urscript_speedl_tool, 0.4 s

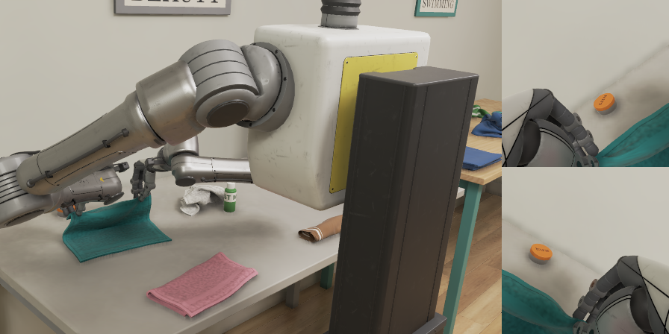R -262 578 1451, -18 98 9, -64 -18 75, 0, tips 18 48 132, 24 63 135, 6 61 134, -11 58 132. L -402 579 1334, -6 98 19, 66 18 -73, 0, tips 18 -46 133, 24 -61 135, 6 -62 135, -11 -56 131. Base. Camera 667, 2 31 95, 100 -7 0

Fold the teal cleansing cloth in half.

speedl(in_tool([-0.001, -0.087, 0.004, -0.30, 0.00, -0.04]), a=5) # right
rq_move(255) # right
set_thumb([0.000, 0.000, 0.000]) # right
set_index([0.000, 0.000, 0.000]) # right
set_middle([0.000, 0.000, 0.000]) # right
set_ring([0.000, 0.000, 0.000]) # right
speedl(in_tool([-0.005, 0.088, 0.004, 0.28, -0.01, 0.04]), a=5) # left
rq_move(255) # left
set_thumb([0.000, 0.000, 0.000]) # left
set_index([0.000, 0.000, 0.000]) # left
set_middle([0.000, 0.000, 0.000]) # left
set_ring([0.000, 0.000, 0.000]) # left
set_base([0.000, 0.000, 0.000])
